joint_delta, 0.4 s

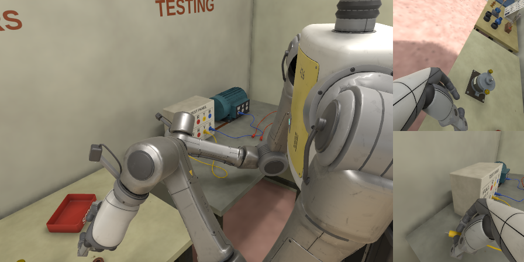R joints 6 12 -11 108 -33 -92 118, 572 -392 96, 60 -4 -80, -13 -99 -4, 0, tips 18 40 122, 19 62 123, 7 49 68, -11 46 60. L joints 14 2 -23 133 -20 -115 133, 542 186 225, 72 -39 -57, 1 -82 58, 9, tips 17 -33 122, 18 -69 123, 7 -47 80, -11 -44 71. Torso joints 693. Base. Camera 216 548 649, 20 -87 -45, -98 -20 -4

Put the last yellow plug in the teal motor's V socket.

R410507516666500414483500t501514495i503486493m500499501r500500500 L500500500499500500500501t500500500i499500500m500500500r500500500 B500500500
